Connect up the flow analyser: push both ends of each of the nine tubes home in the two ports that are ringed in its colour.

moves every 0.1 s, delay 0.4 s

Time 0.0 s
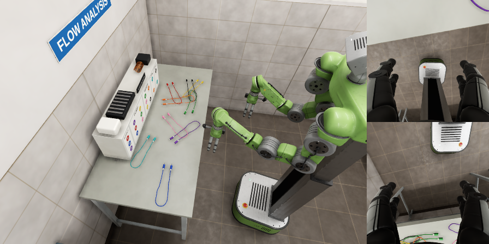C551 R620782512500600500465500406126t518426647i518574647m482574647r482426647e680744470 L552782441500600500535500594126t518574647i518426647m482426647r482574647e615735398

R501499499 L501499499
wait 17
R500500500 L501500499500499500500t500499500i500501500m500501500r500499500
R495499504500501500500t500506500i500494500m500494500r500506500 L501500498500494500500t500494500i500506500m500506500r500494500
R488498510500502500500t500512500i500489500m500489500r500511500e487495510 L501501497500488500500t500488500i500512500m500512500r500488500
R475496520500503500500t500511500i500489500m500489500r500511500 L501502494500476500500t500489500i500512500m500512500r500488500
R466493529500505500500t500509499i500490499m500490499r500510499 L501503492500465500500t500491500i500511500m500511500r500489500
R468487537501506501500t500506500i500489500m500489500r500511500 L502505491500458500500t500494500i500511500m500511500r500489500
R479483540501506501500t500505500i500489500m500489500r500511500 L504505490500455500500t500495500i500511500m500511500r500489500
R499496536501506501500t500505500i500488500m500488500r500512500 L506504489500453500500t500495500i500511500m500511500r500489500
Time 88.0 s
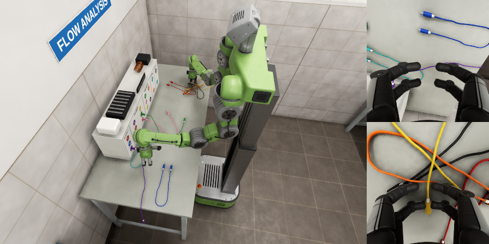C551 R521819623501600500468500405022t519477640i518515639m482511630r482489630e552746554 L448786409500600500508500400026t518521630i518479631m482479631r482521630e523740417

R501458499
R500437503501500501500
R499426505500499501500
R498422507e494467513 Le499501500
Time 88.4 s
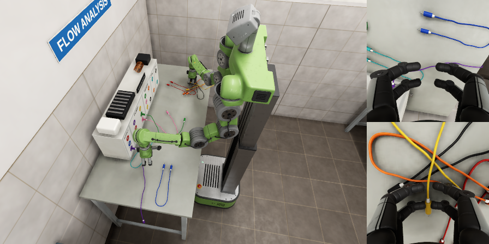C551 R521817623501600499469499405021t519488635i518524645m482511630r482489630e553746553 L448787409500600500508500400026t518521630i518479631m482479631r482521630e523740417

R496422510500499500500
R495424512505499502500
R494428514516498508500
R494430515526498513500
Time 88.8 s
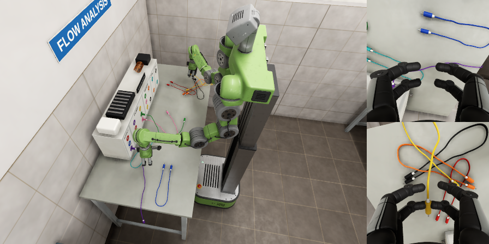C551 R520789624499600500469500405024t519488635i518528645m482511630r482489630e552738555 L448786409500600500508500400026t518521630i518479631m482479631r482521630e523740417

R493429515529499514500
R493428515526499513500
R492427515522499511500
R491427516518499509500
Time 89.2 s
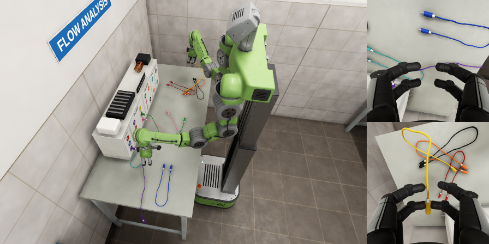C551 R517759631489597521471517406024t519488635i518528645m482511630r482489630e552731554 L448786409500600500508500400026t518521630i518479631m482479631r482521630e523740417

R490426517515499507500
R490426517512499506500
R491425515510499505500
R490430509509499505500
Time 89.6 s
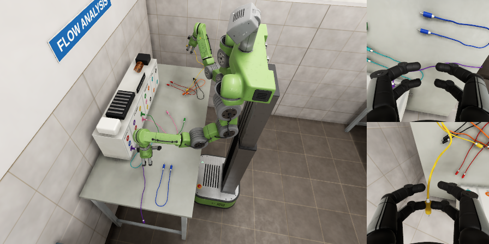C551 R512725639473581552467543416024t519488635i518528645m482511630r482489630e552729556 L448786409500600500508500400026t518521630i518479631m482479631r482521630e523740417

R485440496508498506500
R479465480506497507500
R478506464502496506500
R479541453498496505500
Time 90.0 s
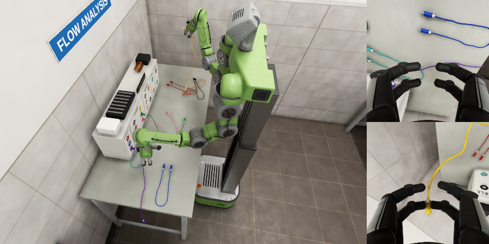C551 R508698645467572561465551421024t519488635i518528645m482511630r482489630e547715565 L448786409500600500508500400026t518521630i518479631m482479631r482521630e523740417

R481554449495496505500e508546457
R479558451492496503500e509539458
R473558458489496500500 Le499498500
R467558463486496498500
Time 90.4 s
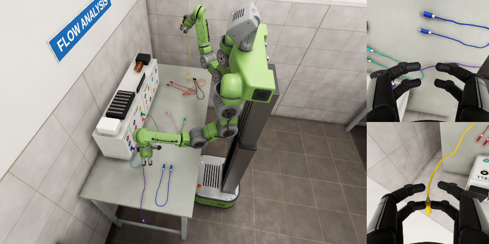C551 R499697633459567562464551422024t519488635i518528645m482511630r482489630e545720559 L448786409500600500508500400026t518521630i518479631m482479631r482521630e523740417

R463558465485496496500
R465557463484496495500
R470553457484496493500
R478550451484497491500
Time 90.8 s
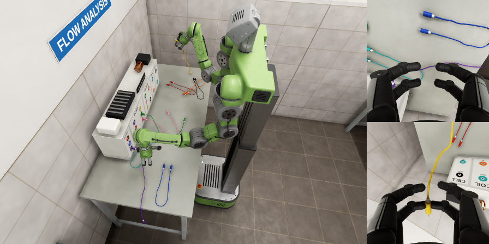C551 R487721615455574550468539414024t519488635i518528645m482511630r482489630e547733545 L448786409500600500508500400026t518521630i518479631m482479631r482521630e523740417

R484549445485497490500
R489546442485498488500
R493544441484498484500
R495542441485498481500
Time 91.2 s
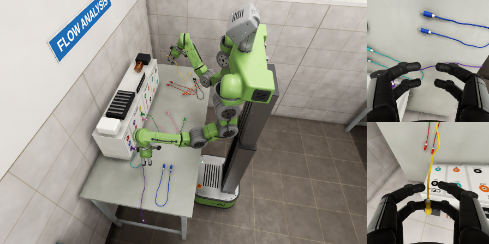C551 R474744597461587530475521406024t519488635i518528645m482511630r482489630e545737538 L448787409500600500508500400026t518521630i518479631m482479631r482521630e523740417

R497542440487498481500
R495543442490498485500e492500487
R488546445495499492500e496509486
R481549447498499498500
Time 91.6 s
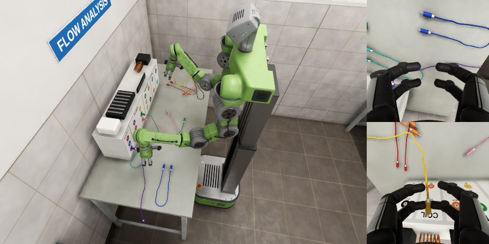C551 R471764572481598510480506402024t519488635i518528645m482511630r482489630e543738532 L448786409500600500508500400026t518521630i518479631m482479631r482521630e523740417

R476550449
R471549455500499502500
R467550465
R466543478499499502500
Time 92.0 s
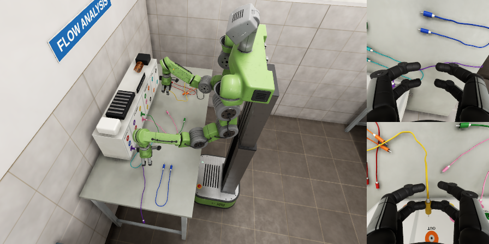C551 R467783548496600501482501402024t519488635i518528645m482511630r482489630e541741526 L448787409500600500508500400026t518521630i518479631m482479631r482521630e523741417

R473530491
R482517499
hold
R499500501
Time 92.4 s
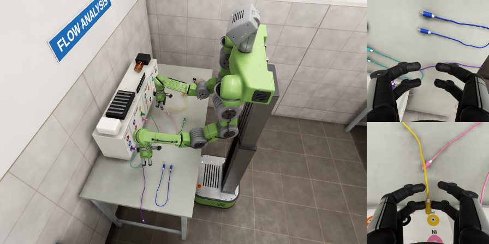C551 R454804533497600501484501401024t519488635i518528645m482511630r482489630e533746523 L448787409500600500508500400026t518521630i518479631m482479631r482521630e523740417

R501498501
hold
hold
hold
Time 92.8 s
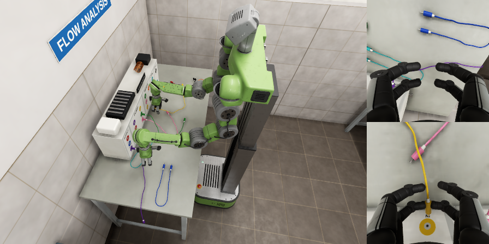C551 R449808532495600501484500401024t519488635i518528645m482511630r482489630e529746523 L448787409500600500508500400026t518521630i518479631m482479631r482521630e523740417

R499499502
R500499502
hold
hold
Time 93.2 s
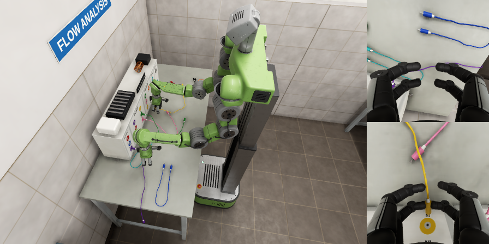C551 R449808532495600501484500401024t519488635i518528645m482511630r482489630e529746523 L448787409500600500508500400026t518521630i518479631m482479631r482521630e523740417

hold
hold
hold
R504493503
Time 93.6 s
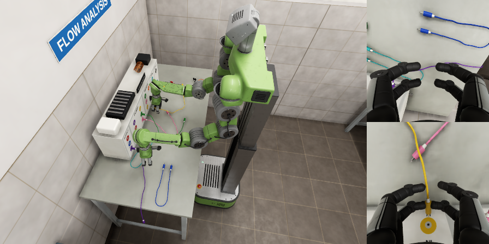C551 R449808533495600501484500401024t519488635i518528645m482511630r482489630e529746523 L448787409500600500508500400026t518521630i518479631m482479631r482521630e523740417

R508484507500499500500
R514470514500492498500
R519459521500484496500
R520451526500476496500
R518447530500470496500
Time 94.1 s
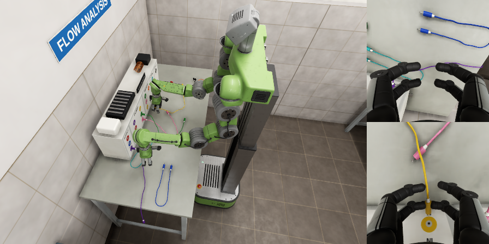C551 R451804535495600501485500401024t519488635i518528645m482511630r482489630e530746523 L448787409500600500508500400026t518521630i518479631m482479631r482521630e523740417

R514445532500467497500
R510445533501467500500
R507448532505468507500
R506450531509469515500
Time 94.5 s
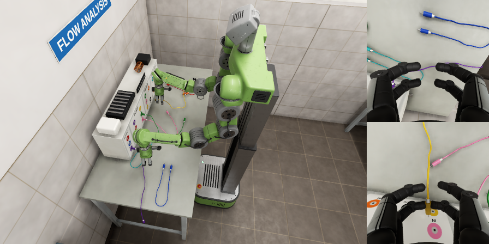C551 R458787544499600500515500401024t519488635i518528645m482511630r482489630e532740527 L448786409500600500508500400026t518521630i518479631m482479631r482521630e523740417

R506452529514470520500
R505452529517471521500
R503453528519473517500
R501456526519476513500
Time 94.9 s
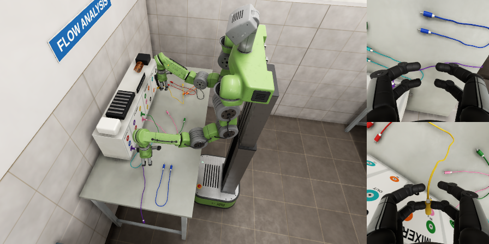C551 R460765558488599504557510419024t519488635i518528645m482511630r482489630e535731530 L448787409500600500508500400026t518521630i518479631m482479631r482521630e523740417

R502467518515483509500
R503480510510489505500
R501496502504495500500
R498510495499498496500
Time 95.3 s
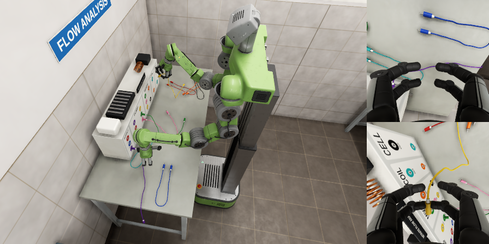C551 R460745570459590517576544453024t519488635i518528645m482511630r482489630e543732531 L448786409500600500508500400026t518521630i518479631m482479631r482521630e523740417

R496527487494500490500
R496540480491500485500
R495548475489500479500
R494551473489500475500
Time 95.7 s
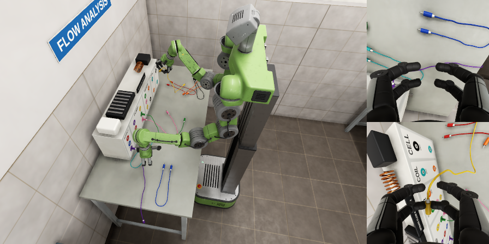C551 R460742572456587520580549464024t519488635i518528645m482511630r482489630e544732531 L448787409500600500508500400026t518521630i518479631m482479631r482521630e523740417

R493552473491500476500
R493552473493500481500
R494553472496501490500
R495551472498504497500
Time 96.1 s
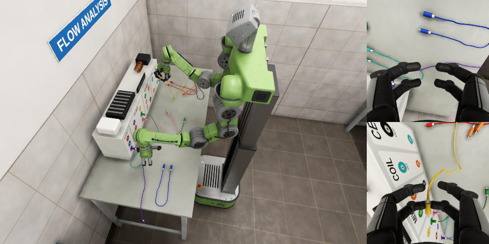C551 R458762562482598506589519459024t519488635i518528645m482511630r482489630e536729531 L448786409500600500508500400026t518521630i518479631m482479631r482521630e523740417

R499541475499519501500
R501530479499535502500
R502525481499544503500
R500524482499546503500
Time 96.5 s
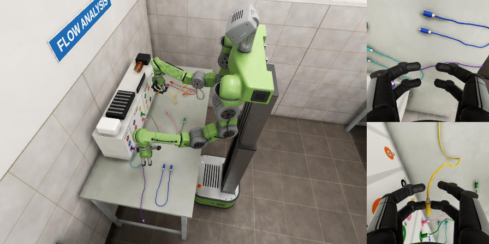C551 R455784550501600500590499457024t519488635i518528645m482511630r482489630e529733529 L448787409500600500508500400026t518521630i518479631m482479631r482521630e523740417

R498524481499546502500
R495523481499546502500
R492521483500544502500
R490518486500539502500
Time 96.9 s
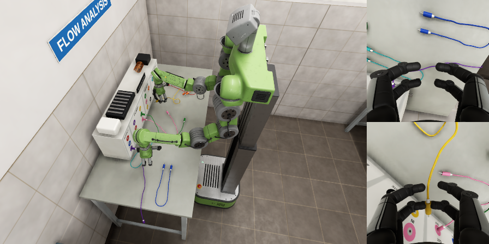C551 R455796542498600499553500415024t519488635i518528645m482511630r482489630e532742526 L448786409500600500508500400026t518521630i518479631m482479631r482521630e523740417

R489514490500525502500
R490511494499512501500
R495505497500504501500
R499501499
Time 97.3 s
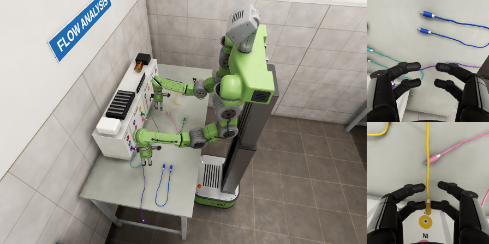C551 R452805535496600501495500400024t519488635i518528645m482511630r482489630e531746524 L448787409500600500508500400026t518521630i518479631m482479631r482521630e523740417

hold
hold
hold
hold
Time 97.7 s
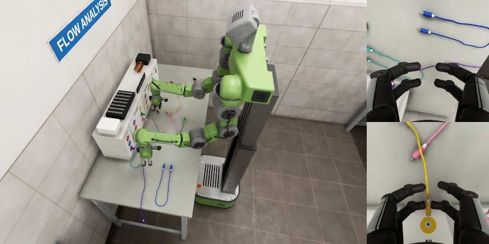C551 R449808533495600501484500401024t519488635i518528645m482511630r482489630e529746523 L448787409500600500508500400026t518521630i518479631m482479631r482521630e523740417

hold
R502499500
hold
hold
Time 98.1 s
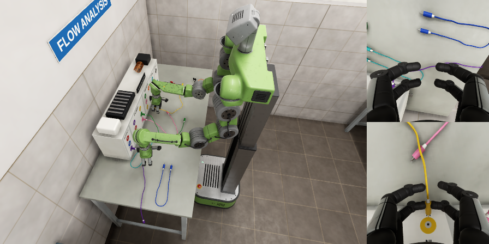C551 R449808533495600501484500401024t519488635i518528645m482511630r482489630e529746523 L448787409500600500508500400026t518521630i518479631m482479631r482521630e523740417

hold
hold
hold
hold
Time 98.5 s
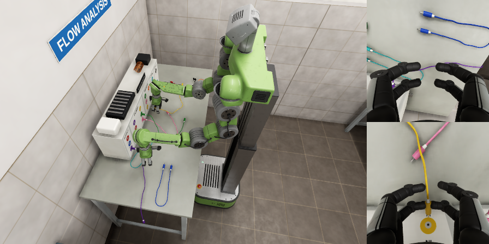C551 R449808533495600501484500401024t519488635i518528645m482511630r482489630e529747523 L448787409500600500508500400026t518521630i518479631m482479631r482521630e523740417

hold
R495499502
R489498503
R487498503
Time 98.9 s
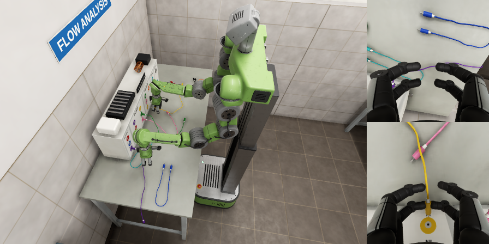C551 R449808533495600501484500401024t519488635i518528645m482511630r482489630e529746523 L448787409500600500508500400026t518521630i518479631m482479631r482521630e523740417

R489498503
R493499502
R495499501
R496499501500500502500
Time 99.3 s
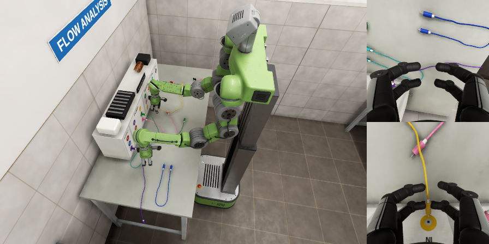C551 R445808534495600501484500401024t519488635i518528645m482511630r482489630e525745524 L448787409500600500508500400026t518521630i518479631m482479631r482521630e523740417

R495498501500500503500
R494498501500500505500
R492496502501500506500
R489496502501500506500
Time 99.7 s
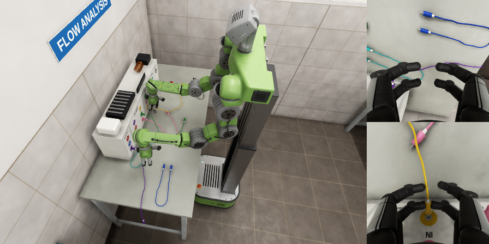C551 R442808534494600501484500401024t519488635i518528645m482511630r482489630e523743524 L448787409500600500508500400026t518521630i518479631m482479631r482521630e523740417

R487496502501500504500
R485494503
R484493504
R484493504
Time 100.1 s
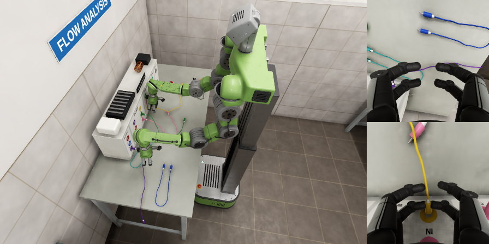C551 R440808535489599501484500401024t519488635i518528645m482511630r482489630e524745524 L448786409500600500508500400026t518521630i518479631m482479631r482521630e523740417

hold
hold
hold
hold
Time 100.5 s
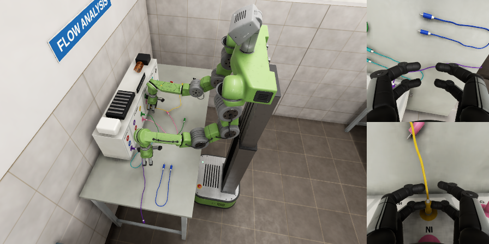C551 R439808535487599502484500401024t519488635i518528645m482511630r482489630e522744524 L449786408500600500508500400026t518521630i518479631m482479631r482521630e523740417

hold
hold
hold
hold
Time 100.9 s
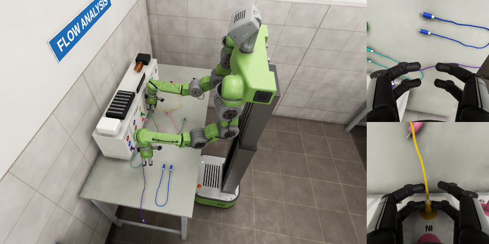C551 R439808535487599502484500401024t519488635i518528645m482511630r482489630e523744524 L449786409500600500508500400026t518521630i518479631m482479631r482521630e523740417

R493496502
R498497501
R501497500500500500500
R504498500500500498500
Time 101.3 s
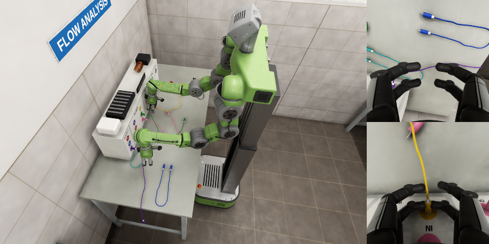C551 R439808535487599502484500401024t519488635i518528645m482511630r482489630e523744524 L449786408500600500508500400026t518521630i518479631m482479631r482521630e523740417

R504498499
hold
hold
R503498500m500476484r500524484 L505499494500498500500
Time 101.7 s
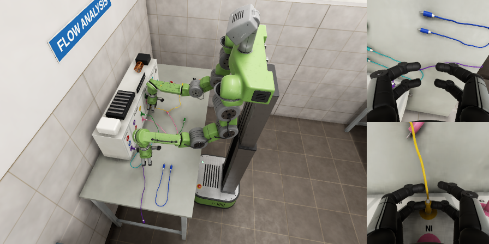C551 R439808535488599502484500401024t519488635i518528645m482511630r482489630e524744524 L448787409500600500508500400026t518521630i518479631m482479631r482521630e523740417

R502498500500500502500m500499500r500501500 L508499487500496500500
Rt500499500i500501501 L512499478500493500500
R502498500t500498500i500502502m500500499r500500499 L514499472500491500500
R504493500t500497500i500503501m500500499r500500499 L512499475500492500500
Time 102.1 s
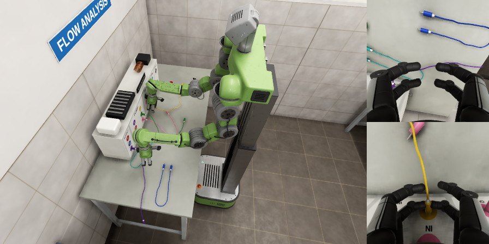C551 R439808535489599502484500401024t519488635i518528645m482511630r482489630e524744524 L448787408500600500509500400026t518521630i518479631m482479631r482521630e523741417

R509486499t500496500i500503501m500501499r500499499 L508499482500495500500
R521477496t500488498i500514501m500512499r500488499e516499497 L505499491e500501498
R534471492499503498500t500488498i500517501m500513500r500487500 L503499498500499500500
R543472483498514492500t500492497i500515500
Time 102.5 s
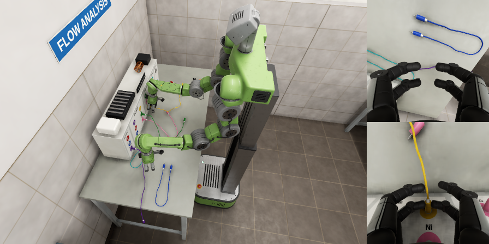C551 R440806535487599502484500401028t519486635i518530647m482513631r482488631e525745524 L453786398500600500519500402026t518521630i518479631m482479631r482521630e526741415

R546479473496525488500t500497497
R545482464496532490500t500500498i500503499
R543485461498533495500i500500499
R541486462500532498500i500498499
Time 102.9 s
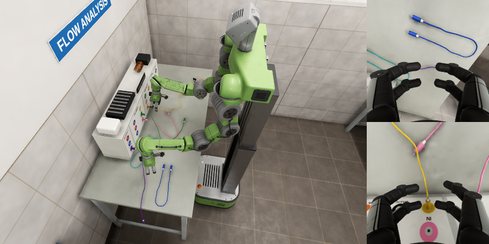C551 R452796531491600502476500403055t519474633i518545648m482524631r482476631e534745522 L454786396500600501521501402026t518521630i518479631m482479631r482521630e527741414

R537487466500529499500i500497500 L501499500
R528490474499522499500i500496499
R518494483499514499500i500496497
R508498492499507499500i500495495
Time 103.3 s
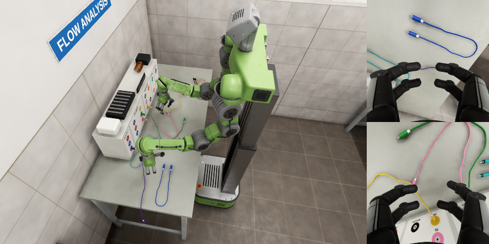C551 R470789516499600501436500423057t519474631i518547647m482525631r482475631e545747518 L454786396500600501521500402026t518521630i518479631m482479631r482521630e527741414

R502499498i500496494
Ri500496494
Ri500496494
Ri500496494
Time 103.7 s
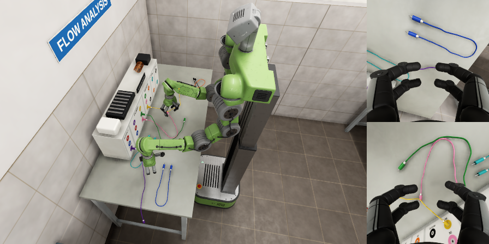C551 R478786508499600500420500440051t519474631i518541644m482525631r482475631e551748516 L454786396500600501521501402026t518521630i518479631m482479631r482521630e527741414

Ri500496494
R502499500i500496494 L502499500
R502500500i500496496 L502499500
Ri500496498 L502499500
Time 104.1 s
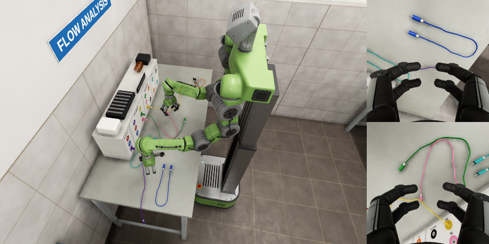C551 R478786508500600500420500440045t519474631i518535636m482525631r482475631e551747516 L454786396500600501521500402026t518521630i518479631m482479631r482521630e527741414

Ri500496500
Ri500496500
Ri500496500
B501496500
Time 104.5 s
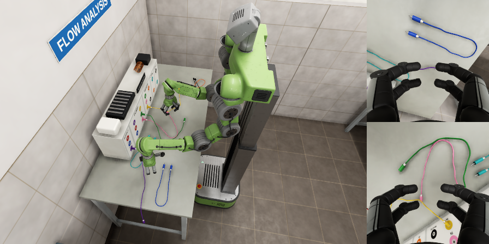C551 R478787508500600500420500440040t519474631i518530631m482525631r482475631e551747516 L454786396500600501521501402026t518521630i518479631m482479631r482521630e527741414

L501499500 B505484500
B510469500
B514459500
R500501509 B515457500
B512465500
